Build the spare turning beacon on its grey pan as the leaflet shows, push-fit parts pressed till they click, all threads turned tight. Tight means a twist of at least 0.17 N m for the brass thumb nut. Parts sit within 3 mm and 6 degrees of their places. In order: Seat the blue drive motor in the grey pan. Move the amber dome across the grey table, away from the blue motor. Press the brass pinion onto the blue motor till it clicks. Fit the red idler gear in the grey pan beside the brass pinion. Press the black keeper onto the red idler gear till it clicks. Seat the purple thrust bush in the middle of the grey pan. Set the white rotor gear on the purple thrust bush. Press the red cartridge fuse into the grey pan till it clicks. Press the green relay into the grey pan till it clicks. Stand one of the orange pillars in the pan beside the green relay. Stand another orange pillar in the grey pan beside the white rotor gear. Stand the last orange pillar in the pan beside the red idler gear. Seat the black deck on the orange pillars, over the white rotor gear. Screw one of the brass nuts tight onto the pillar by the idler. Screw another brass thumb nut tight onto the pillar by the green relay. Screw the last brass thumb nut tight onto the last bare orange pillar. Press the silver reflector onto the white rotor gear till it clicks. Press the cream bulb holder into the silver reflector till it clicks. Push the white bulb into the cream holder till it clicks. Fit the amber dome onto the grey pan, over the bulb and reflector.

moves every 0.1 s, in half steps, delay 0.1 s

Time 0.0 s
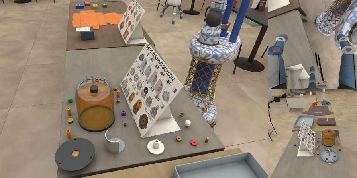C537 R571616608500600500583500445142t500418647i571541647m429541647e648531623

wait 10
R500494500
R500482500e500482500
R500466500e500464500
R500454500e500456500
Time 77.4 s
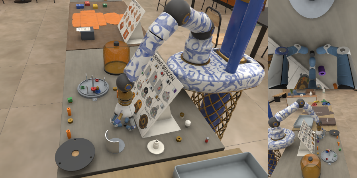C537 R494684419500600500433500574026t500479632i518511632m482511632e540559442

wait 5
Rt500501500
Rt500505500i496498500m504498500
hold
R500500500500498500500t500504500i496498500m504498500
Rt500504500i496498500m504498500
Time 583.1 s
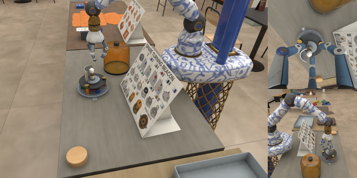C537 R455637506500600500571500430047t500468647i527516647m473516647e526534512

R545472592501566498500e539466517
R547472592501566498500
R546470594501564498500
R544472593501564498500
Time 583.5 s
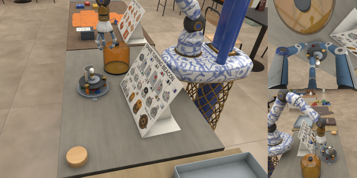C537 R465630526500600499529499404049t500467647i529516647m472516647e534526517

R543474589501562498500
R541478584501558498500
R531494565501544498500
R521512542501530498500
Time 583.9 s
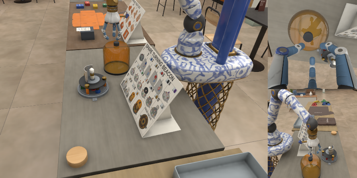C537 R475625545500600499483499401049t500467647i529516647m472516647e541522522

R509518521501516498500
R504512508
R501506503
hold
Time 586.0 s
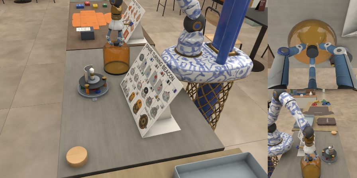C537 R479638549500600500469500405041t500472647i525514647m475514647e537525523

R500500500500498500500t500506500i495497500m505497500
Rt500506500i495497500m505497500
Rt500506500i495497500m500500499
R500500500500498500500t500507497i492496496m508495496
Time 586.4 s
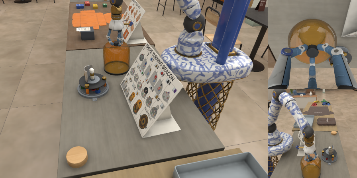C537 R479637549499600500471500404032t500477647i521512647m478513647e537524523

Rt500519490i477487486m525486486
Rt500525486i470483479m532482480
Rt500524487
R501498498500498500500i471484481
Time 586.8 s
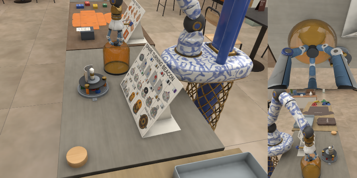C537 R479638549499600500472500404028t500479646i519511646m479512646e537524523

Rm530482481
R500498500500498500500
hold
R500490500500504500500
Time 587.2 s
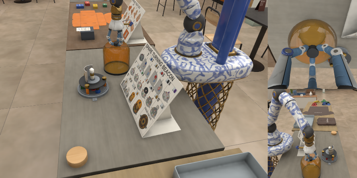C537 R479638549499600500473500404028t500480646i519511646m479512646e537524523

R500480500500506500500
R501462498500504500500
R499446497500502500500t500524486i470483479m532481479
R495426492t500527484i467481475m535479475e530482488
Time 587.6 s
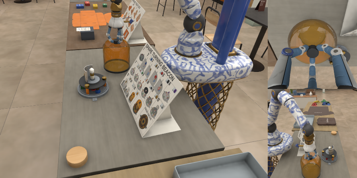C537 R478632549499600500470500405028t500480646i519511646m479512646e539523523

R490416481t500530481i464479471m538478471
R483414470t500531481i462478469m539477469
R480420463
R473426452
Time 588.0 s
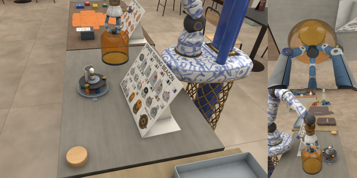C537 R476615544499600500470500405028t500480646i519511646m479513646e546519521

R469436441
R465448433
R461456428
R460464425
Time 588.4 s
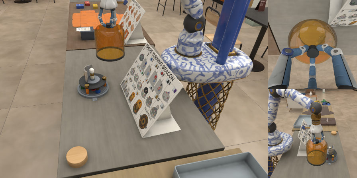C537 R469602531499600500469500405028t500480646i519511646m479513646e547519517

R459472422
R457480420
R457484420
R457492420
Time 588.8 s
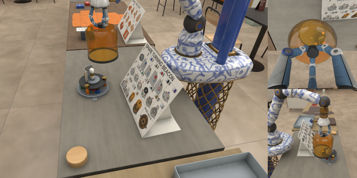C537 R460597514500600500469500405028t500480646i519511646m479513646e541522512

R459502421
R460518425
R464536431
R473554447
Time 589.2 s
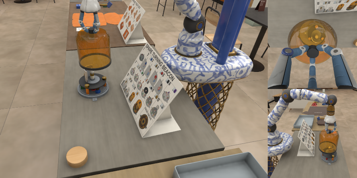C537 R451599498500600500469500405028t500480646i519511646m479513646e533530505

R483564466
R491558484i462479469m539476469e486518480
R496546492e492512486
R501530498
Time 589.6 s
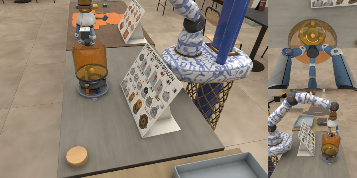C537 R447612491500600500469500405028t500480646i518511646m479513646e527536500

R501514503
R501502503
hold
hold
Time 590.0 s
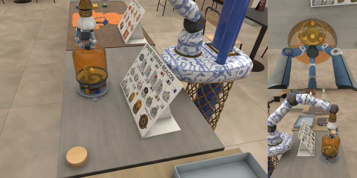C537 R447616491499600500470500405028t500480646i518511646m479512646e527537500

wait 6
R502500501
R504504501
R504506500
R504506500
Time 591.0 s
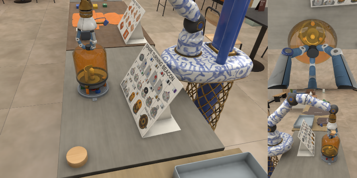C537 R447617491499600500469500405028t500480646i518511646m479512646e527537500

R504508501
R502508501
R502508501
R500508500
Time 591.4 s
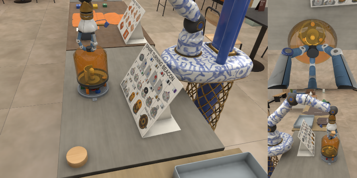C537 R448619491499600500470500405028t500480646i518511646m479512646e527537500

R500508500
R500508500
R502508501
R501508503
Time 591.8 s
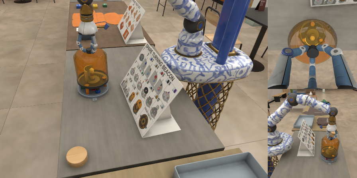C537 R448622491499600500470500405028t500480646i518511646m479512646e526537500

R501508503
R500508500
R500508500
R500508500
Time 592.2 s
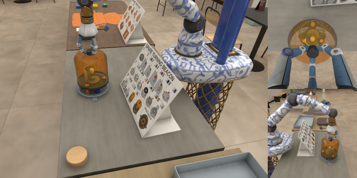C537 R448624491499600500470500405028t500480646i518511646m479512646e526538499

R502508501
R502508501
R500508500
R500508500
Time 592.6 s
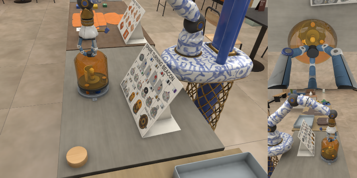C537 R448626491499600500470500405028t500480646i518511646m479512646e525538499

R502508501
R502506501
R500506500t499530481i462480469
R500508500
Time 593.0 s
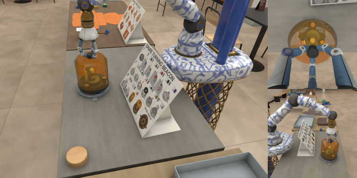C537 R448629491499600500470500405028t500480646i518511646m479512646e525539499

R500508500
R502508501
R502508501
hold
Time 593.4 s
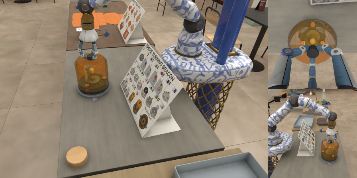C537 R448631491499600500470500405028t500480646i518512646m479512646e524540499

R500502500
hold
R500502500
R500502500
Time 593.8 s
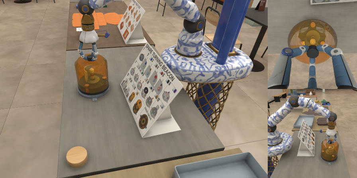C537 R448632491499600500470500405028t500480646i518511646m479512646e524540499

R500502500
R500504500
R500498500
Rt499530481m540478469
hold
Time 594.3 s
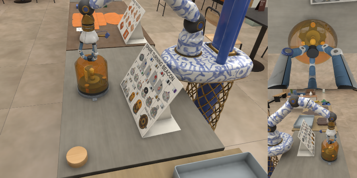C537 R448632491499600500470499405028t500480646i518512646m478512646e524540499

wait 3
R500494500
hold
R502494501
R503494499t499530482
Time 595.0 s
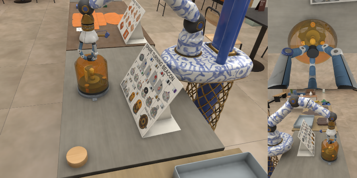C537 R448632491499600500470500405028t500480646i518512646m479513646e524540499

Rt499530482
R501496498t499530482i463479470
Rt499530482
Rt499530482
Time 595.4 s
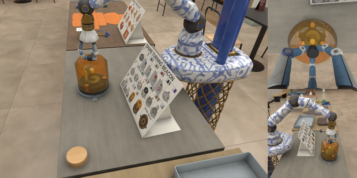C537 R448632491499600500470500405028t500480646i518512646m479513646e524540499

Rt499530482
Rt499530482
Rt499530482
R498498499t499530482
R496498499t499530482
R498500499t499530482
R500500500t499529482
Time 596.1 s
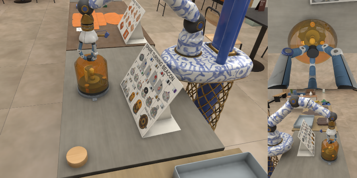C537 R447632490499600500470500405028t500480646i518511646m479513646e524541499

R500500500t499529482
R499502502t499530482
Rt499530482m540477468
R502500501t499529482
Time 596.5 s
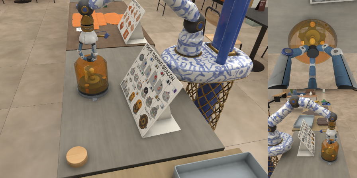C537 R447633491499600500470500405028t500480646i518511646m479513646e523541499

R502502501t499529482
R500502500t499530482m540478469
R500502500t499530482
R500502500t499529482m540477468
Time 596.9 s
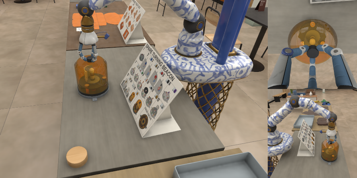C537 R447634491499600500470500405028t500480646i518511646m479513646e523541499

R500504500t499529482
R500498500t499529482
Rt499529482m540478469
Rt499530482
Rt499529482
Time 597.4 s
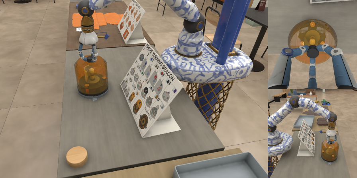C537 R447634491499600500470500405028t500480646i518511646m479513646e523541499

Rt499529482
Rt499529482m540477469
Rt499529482
Rt499529482
R501498503t499529482
R501500503t499529482
R501502503t499529482
R502504501t499529482
R499506502t499529482
R499508502t498529482
Rt498529482
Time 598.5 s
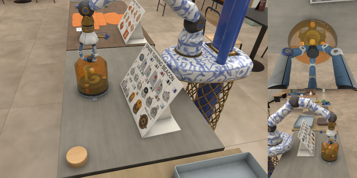C537 R448634491499600500470499405028t500480646i519511646m479513646e523541499

R499510502t498529482
R499512502t498529482
R502514501t498529482
R500516500t498529483i463480471
R499518502t498529483
R499520502t498529483
R502522501t500530481i463478470m539477470
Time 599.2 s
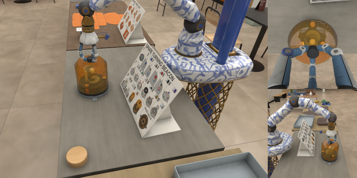C537 R448634491498600500470499405027t500481645i518511646m479513646e523541499

R502522501
R499524502
hold
R499526502
R499528502
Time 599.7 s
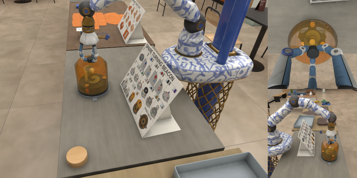C537 R448634491498600499470499405027t500481645i519511645m479513646e523541499

R499530502
R499532502
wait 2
R499518502t500522488i472483482m529482482
R499504502t500507497i491494496m510494496
R499502502501498498500t500499500i500500501m500500501
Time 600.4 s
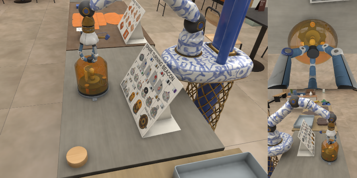C537 R448634491499600499470499405029t500480645i519512646m479514646e523541499

Rt500499500i500501500m499500500
Rt500499500i500501500m499501500
R499502502503498499500t500498499i501500499m499501499
R499490502503500499500t500493500i505502500m495502500
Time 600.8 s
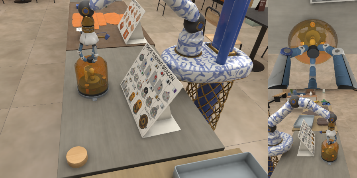C537 R448634491499600500470499404033t500478645i521513646m477515646e523541499

R502476501500502500500t500486501i512506500m488505500
R508450501t500483501i515508500m487506500
R516430504t500488501i510506500m492504500
R524422505i505502500
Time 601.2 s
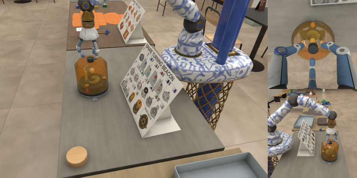C537 R449624491499600500470500405064t500461646i535520646m465520646e527537500

R529428507t500498500
R528448506t500499500
R518468503
R508486501
